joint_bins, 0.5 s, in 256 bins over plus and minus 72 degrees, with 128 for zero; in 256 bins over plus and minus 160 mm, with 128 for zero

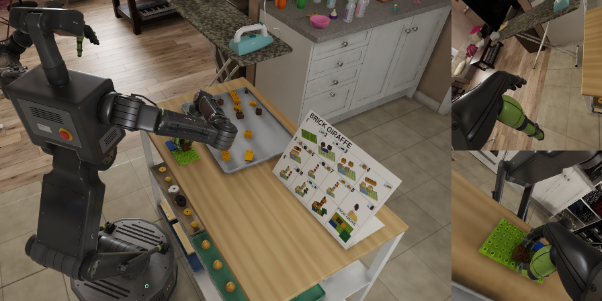R joints 47 55 -65 100 102 -89 -102, 329 -238 28, -1 0 -100, -77 64 0, 31, tips 14 22 124, 24 68 125, 7 69 125, -10 43 56, -22 42 51. L joints 74 59 -42 122 69 -103 50, 445 259 335, 0 0 -100, -100 0 0, 96, tips 15 12 123, 21 -106 124, 4 -106 125, -13 -107 122, -28 -104 102. Torso joints 441. Base. Camera -666 -820 1070, 68 27 -69, 36 -93 0

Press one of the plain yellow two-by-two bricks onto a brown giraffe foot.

133 133 133 127 134 119 126 108 128 126 128 128 132 128 127 131 128 128 127 134 129 127 134 128 128 128 128 128 128 128 255 128 128 128 128 128 128 128 128 128 128 128 128 128 128 128 128 128 128 128
